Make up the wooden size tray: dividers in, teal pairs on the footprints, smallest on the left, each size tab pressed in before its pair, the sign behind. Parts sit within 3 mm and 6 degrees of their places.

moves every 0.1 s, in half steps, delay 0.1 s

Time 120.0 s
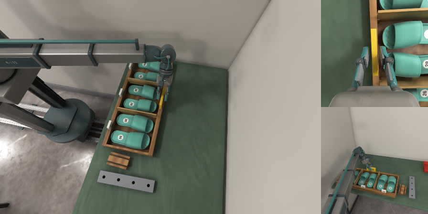C565 R501688350490586450402500520026e481639378

R491406509500500500540
R479394520500500500540
R462400540500500500540
R445410555498500501540
R434422568499500503540
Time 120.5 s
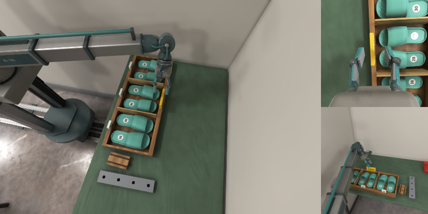C565 R498672353490586451402500520056e479625380

R432430573
R438444564
R451456553500502500500
R469474532
hold
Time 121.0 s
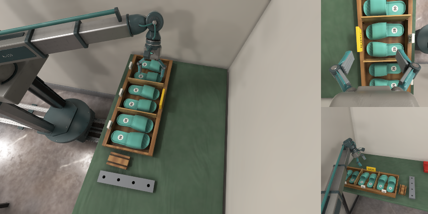C565 R486659366490586450402500520096e467613392

hold
hold
hold
hold
hold
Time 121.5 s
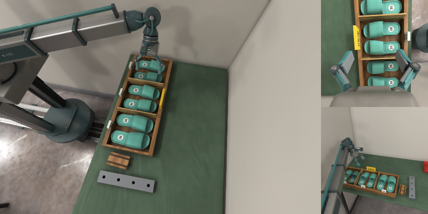C565 R484657368489586450402500521096e465612394

hold
hold
hold
hold
hold
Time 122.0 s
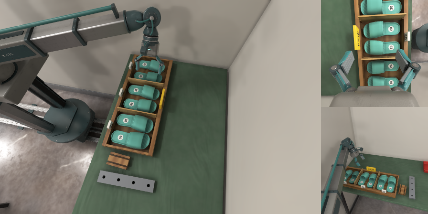C565 R484657368489586450402500521096e466612394

done
